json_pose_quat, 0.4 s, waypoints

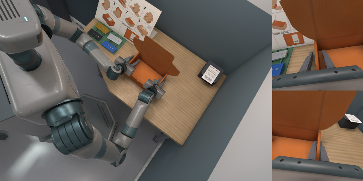R 625 -81 887, 74 33 -59, 41 -91 1, 11. L 529 128 888, 74 33 -59, 41 -91 0, 40. Base. Camera 180 -358 2099, 20 23 -95, 89 -45 8
{"right": {"position": [0.625, -0.081, 0.887], "rotation": [0.092, -0.871, -0.187, -0.444], "gripper": 0.011}, "left": {"position": [0.529, 0.128, 0.888], "rotation": [0.094, -0.872, -0.185, -0.444], "gripper": 0.040}, "base": [0.000, 0.000, 0.000]}

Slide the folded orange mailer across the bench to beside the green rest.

{"right": {"position": [0.604, -0.093, 0.924], "rotation": [0.078, -0.900, -0.189, -0.384], "gripper": 0.040}, "left": {"position": [0.511, 0.118, 0.913], "rotation": [0.039, -0.948, -0.198, -0.247]}}
